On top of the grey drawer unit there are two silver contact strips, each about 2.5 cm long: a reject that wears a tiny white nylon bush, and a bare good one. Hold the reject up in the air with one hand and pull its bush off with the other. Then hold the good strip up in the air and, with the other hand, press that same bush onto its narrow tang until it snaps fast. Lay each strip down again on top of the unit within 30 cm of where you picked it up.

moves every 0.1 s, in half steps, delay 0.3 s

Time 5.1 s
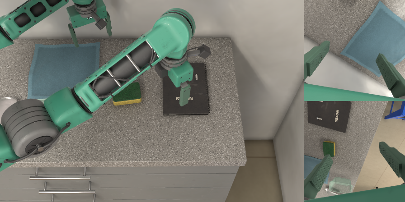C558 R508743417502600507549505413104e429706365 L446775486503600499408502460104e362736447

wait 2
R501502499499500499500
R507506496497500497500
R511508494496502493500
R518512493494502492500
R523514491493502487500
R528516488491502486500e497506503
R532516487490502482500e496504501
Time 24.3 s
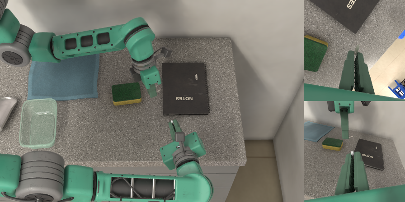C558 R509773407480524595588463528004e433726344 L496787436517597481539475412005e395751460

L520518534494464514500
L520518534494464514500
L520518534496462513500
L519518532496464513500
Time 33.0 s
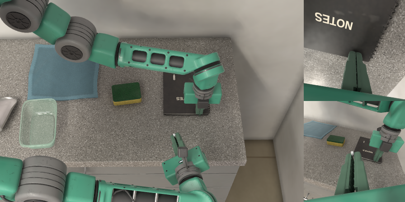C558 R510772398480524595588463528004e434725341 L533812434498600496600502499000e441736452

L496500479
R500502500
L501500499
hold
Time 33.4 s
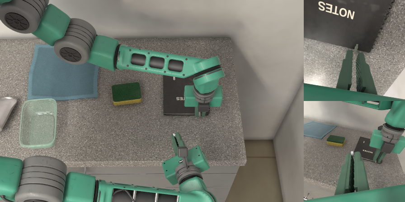C558 R510772398480524595588463528004e434725341 L533809430500600500600500499011e441735450

L499502499
hold
hold
hold
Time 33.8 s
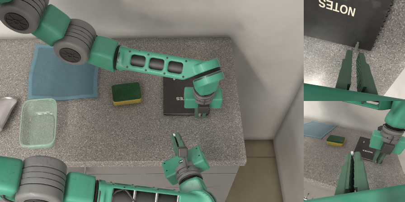C558 R510772398480524595588463528004e434725341 L533809429500600500600500499011e441735450

L501506499
L503510497
L503514497
L503510497
L501508499
L500508500
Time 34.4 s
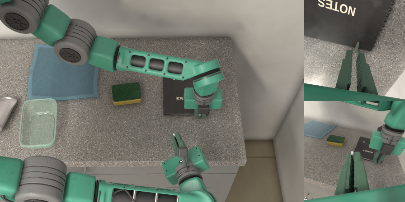C558 R510772398480524595588463528004e434725341 L533810429500600500600500499011e441735450

hold
hold
L500500500
L500500500500500500489
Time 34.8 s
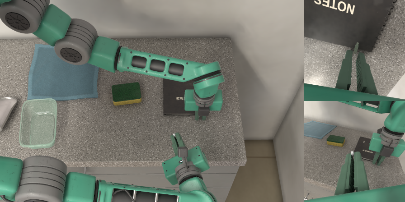C558 R510772398480524595588463528004e434725341 L533812429500600500600500499011e442735449

hold
hold
hold
hold
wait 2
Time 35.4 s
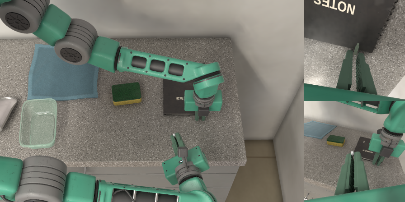C558 R510772398480524595588463528004e434725341 L533812429500600500600500499007e442735449

hold
hold
hold
L497480500500502500500
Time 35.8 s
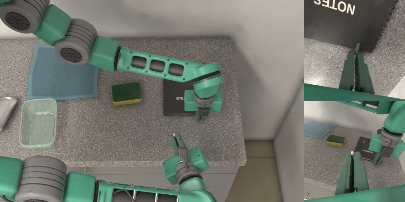C558 R510772398480524595588463528004e434725341 L533812429500600500600500499005e442735449

L492460500500506497500
L482454502501518493500
L469466503504530490500
L459476505506538489500
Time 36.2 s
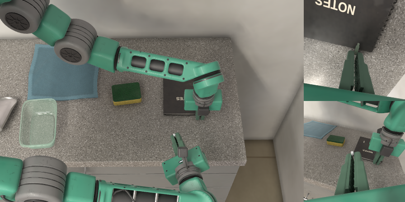C558 R510772398480524595588463528004e434725341 L533810429500600500600500498005e442735449

L458478503504538487500
L459478505504538487500
L460478503504538487500
L460478503504538487500
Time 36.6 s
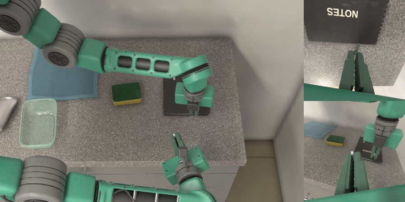C558 R510772398480524595588463528004e434725341 L527803430508600502597493479005e432741451

L460480503504538487500
L460480503504538487500
L460478503504538487500
L462478502504538487500
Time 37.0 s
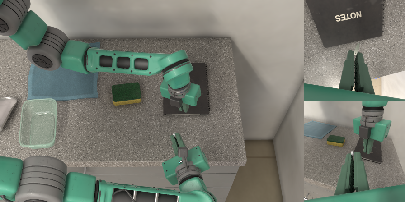C558 R510772398480524595588463528004e434724341 L520799430517599501588485455005e419746453

R499500504 L459478502504540487500
R495506523499500501500 L460478500504540487500
R489514545496500504500 L459478502504538487500
R482522572496498507500 L459480502504538487500e444510515
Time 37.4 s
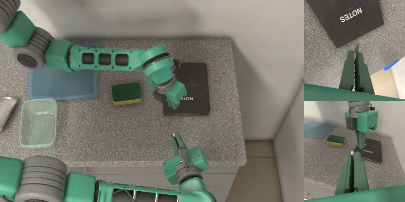C558 R510772398480524595588463528004e434724341 L512795431526597498572480434005e407750456

R477526589497498509500 L459478502503538489500e442508516
R474530601497498509500e494508520 L460478500504538487500e445506516
R473530605494498509500 L459476499504538487500
R475528596496498507500 L459480499504538487500
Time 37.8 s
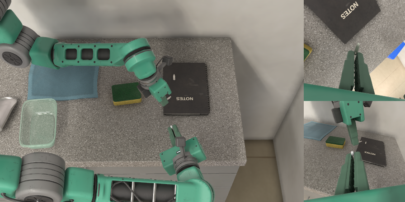C558 R508774405479525594589465529004e433726344 L505791431532595494554477419005e396751459

R478522582496498507500 L463480500503534489500
R483516562 L476488502501522493500
R488510550
R490508541
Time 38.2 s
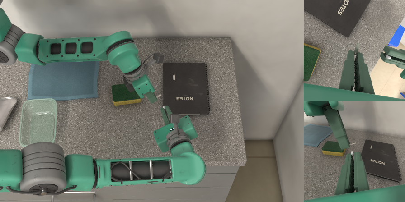C558 R503780426475526593590472532004e433727350 L496786431538591487527476407005e385752462

R492504537500500500500 L501500499
R495502525
hold
hold
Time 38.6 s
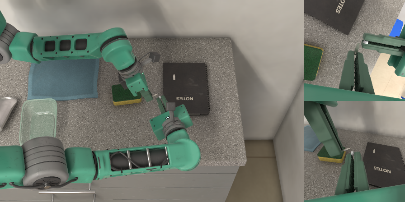C558 R500782436474527593591474533004e433727354 L494785431539591485520476405005e381751463

hold
hold
R499498499
R496494499
R494496500
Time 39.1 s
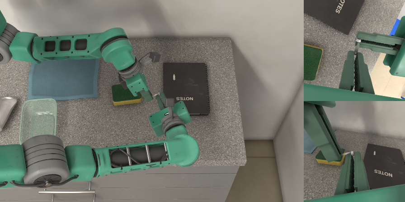C558 R499783438474527593591473533004e433728355 L494785431539591485520476405005e381751463

R493498499
R493500499
R494500497
hold
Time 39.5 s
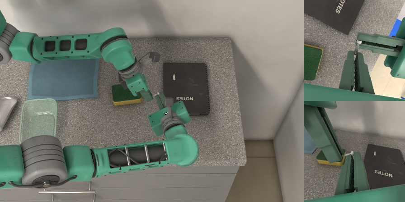C558 R499782438474527593591473533004e432728355 L494785431539591485520476405005e381751463

hold
R497500497
hold
R497500494
hold
R500500497504504493500
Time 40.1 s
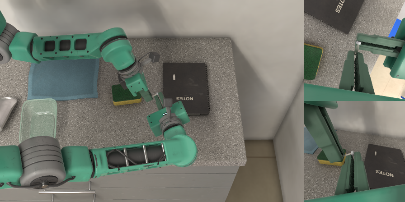C558 R498782438475527593591473532004e431728354 L494785431539591485520475405005e381751463

R501500501508508486500
hold
R500500500504504493500
hold
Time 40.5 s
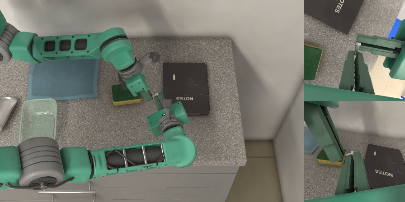C558 R498782438476527593591472532004e430728354 L494785430539591485519475405005e381751463

hold
hold
R496502499
R494506497
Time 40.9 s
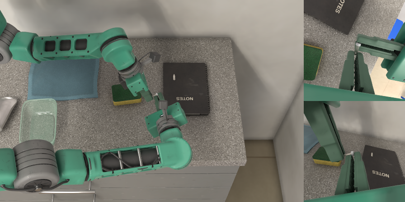C558 R498782438481525595590466527004e427730353 L494785431539591485520476405005e381751463

R491508497
R487512496
R484514493
R480518492
R477520492
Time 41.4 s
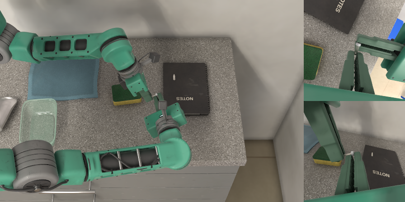C558 R498782438481525595590466527004e426730353 L494785431539591485520476405005e381751463

R477520492
R477520492499496501500
R476522490
R477520492
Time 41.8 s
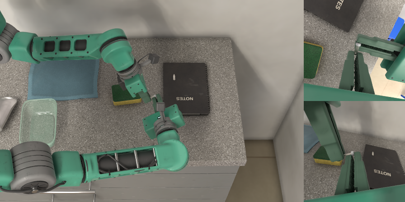C558 R497783437482524595590465526004e425731353 L493786430537591484520476405005e380751464

hold
hold
R484514496
R491508497
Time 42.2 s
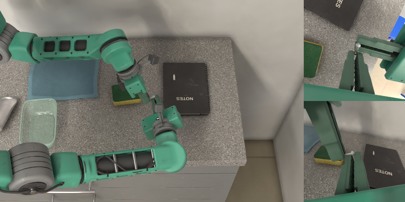C558 R496784437483524596590465525004e424731352 L492787430536592484520475405005e380751464

R500500500
R506494503
R509492503
R510490504
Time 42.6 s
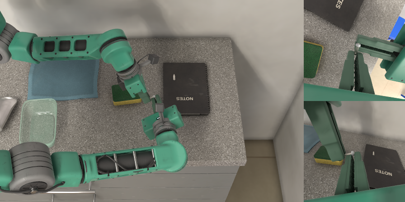C558 R496784437482524595590465525004e424731352 L492786430537592484520476405005e380751464

hold
hold
hold
R501500499
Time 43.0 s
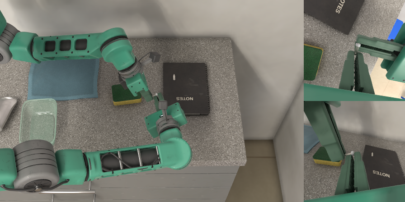C558 R498782438480525595590466528004e427730353 L494785431539591485520476405005e381751463

R499502499500500500510
R499502499500500500503
hold
hold
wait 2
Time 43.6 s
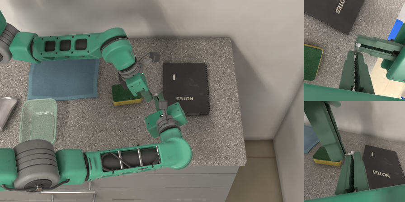C558 R498782438480525595590466528005e427730353 L494785431539591485520476405005e381751463

hold
R500500500
hold
hold
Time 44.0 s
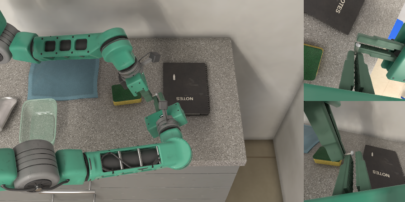C558 R498782438480525595590466528008e427730353 L494785431539591485520476405005e381751463

R506508497
R510512493
R514508477
R517498460500500500532
R521486433
R525476415501500499500 L501502501
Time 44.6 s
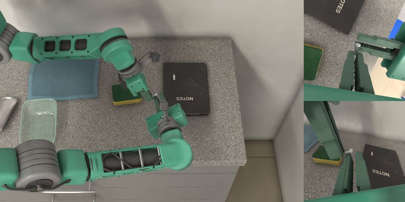C558 R499784437480525595590466528008e428730353 L494785431539591485520476405005e381751463

R528468398 L516510513503498506500
R527466392500498497500 L531520525504494510500
R527464392500498497500 L551528539507492516500
R528464398 L563536550509490520500
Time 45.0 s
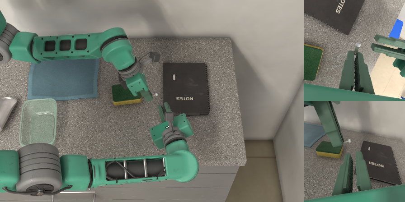C558 R503781426480524595590466527012e430729350 L494785431539591485520476405005e381751463

R521472416500500497500 L570540557510488521500
R515478439 L570542560510486521500
R507490467501498499500 L571542562510486521500
R504496487 L570542560510486521500
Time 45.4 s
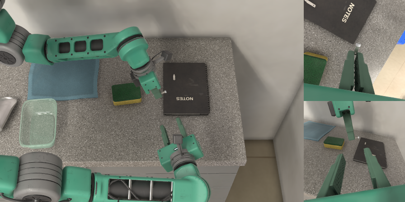C558 R507776408480525595589464528040e432726344 L501789436533594489525480405005e392752461

L567538555510488521500
L558536549510490518500
L541538535507492513500
R497500500 L524542521504496507500
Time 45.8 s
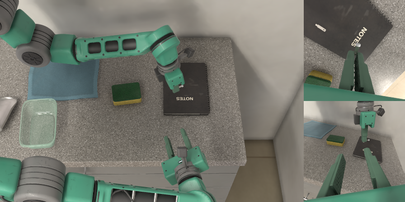C558 R510772398480524595589463528040e433725341 L516798449518598498536492407005e412749459

L509540508
L501532501
L500522500
L500516500
